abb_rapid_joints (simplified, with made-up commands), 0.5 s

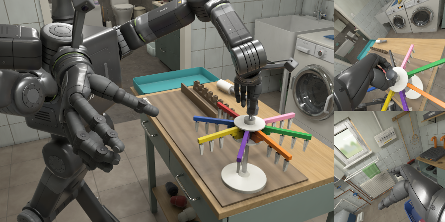R joints 5 124 17 137 -125 80 -11, 422 -379 506, 91 4 -42, 8 -99 8, 96, tips 15 -12 123, 21 106 124, 4 106 125, -13 107 122, -28 104 102. L joints 118 14 -123 82 103 -106 155, 492 175 283, 5 5 -100, 17 -98 -4, 27, tips 15 -25 124, 21 -67 126, 4 -67 125, -13 -60 121, -28 -63 109. Torso joints 378. Base. Camera 617 -690 724, -38 80 -47, 91 41 -3
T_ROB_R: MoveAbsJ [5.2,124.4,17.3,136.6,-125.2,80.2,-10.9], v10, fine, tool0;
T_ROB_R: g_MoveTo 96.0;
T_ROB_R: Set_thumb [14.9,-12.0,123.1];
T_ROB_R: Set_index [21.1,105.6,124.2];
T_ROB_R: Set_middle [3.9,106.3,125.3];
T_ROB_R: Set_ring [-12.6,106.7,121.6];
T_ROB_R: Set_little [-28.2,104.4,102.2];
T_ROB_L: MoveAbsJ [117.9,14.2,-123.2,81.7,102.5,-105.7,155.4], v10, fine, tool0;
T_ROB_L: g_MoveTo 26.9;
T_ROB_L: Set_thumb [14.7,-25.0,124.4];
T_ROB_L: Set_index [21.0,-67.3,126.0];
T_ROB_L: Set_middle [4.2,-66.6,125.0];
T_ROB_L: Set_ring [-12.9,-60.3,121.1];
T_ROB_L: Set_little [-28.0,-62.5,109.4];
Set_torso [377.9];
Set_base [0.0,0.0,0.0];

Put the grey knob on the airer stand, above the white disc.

T_ROB_L: MoveAbsJ [117.8,14.3,-123.2,81.8,102.8,-105.9,155.8], v10, fine, tool0;
T_ROB_L: g_MoveTo 12.4;
T_ROB_L: Set_thumb [16.1,-36.4,122.2];
T_ROB_L: Set_index [20.5,-58.0,123.8];
T_ROB_L: Set_middle [4.3,-64.2,124.2];
